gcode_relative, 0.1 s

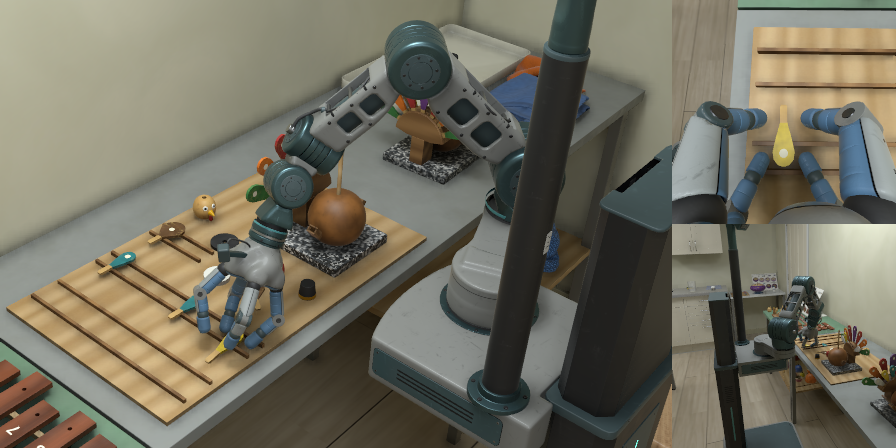R 383 258 43, -1 52 -86, 72 -59 -36, 60, tips 0 -40 157, 40 0 157, 0 39 158, -39 0 158. Base. Camera -515 1151 1114, 51 -66 -56, -76 -64 6

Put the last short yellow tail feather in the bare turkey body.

G91 G1 X0.0 Y0.0 Z-0.4 A0.0 B0.0 C-0.2 S52.0
M100 (thumb) 0.0 0.9 0.0
M100 (index) -1.0 0.0 0.0
M100 (middle) 0.0 -1.2 0.0
M100 (ring) 1.2 0.0 0.0
